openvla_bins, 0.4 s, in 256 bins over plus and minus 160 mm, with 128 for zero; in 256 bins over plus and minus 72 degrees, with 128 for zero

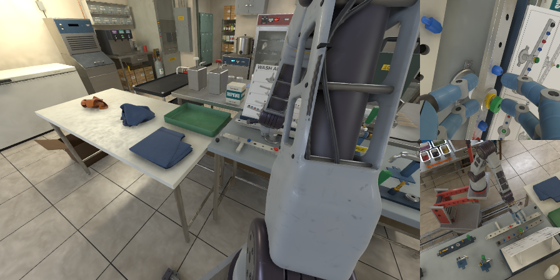R 283 -72 754, 28 4 96, 2 -100 3, 27, tips 18 -21 147, 18 22 146, -18 21 146, -18 -22 147. Base. Head -31 37. Camera 1388, 0 -80 -60

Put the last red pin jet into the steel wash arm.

134 142 116 101 116 86 54 128 128 128 128 128 128 128 128 128 128 128 128 128 128 128 128 128
